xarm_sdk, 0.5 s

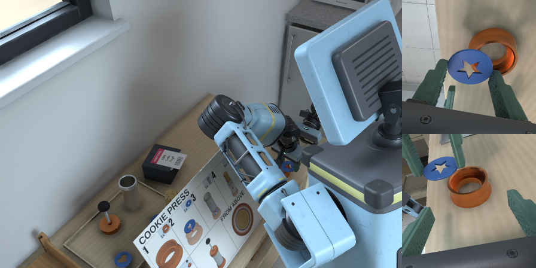R 481 -69 41, -36 84 -39, 92 40 0, 92. L 422 -15 67, 9 -23 -97, 94 34 1, 52. Base. Camera -350 642 1130, 68 -28 -68, -43 -90 -5
right.set_servo_cartesian([480.6, -69.1, 41.2, 179.5, -66.8, 113.9])
right.set_gripper_position(713)
left.set_servo_cartesian([421.6, -14.6, 67.0, 179.6, 14.4, 110.0])
left.set_gripper_position(404)
base.move(0.0, 0.0, 0.0)

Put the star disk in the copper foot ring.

right.set_servo_cartesian([480.6, -69.3, 41.3, 179.5, -66.8, 113.9])
left.set_servo_cartesian([447.5, -6.8, 54.8, 179.6, 14.5, 109.9])
left.set_gripper_position(329)
base.move(-0.1, -0.1, 0.0)
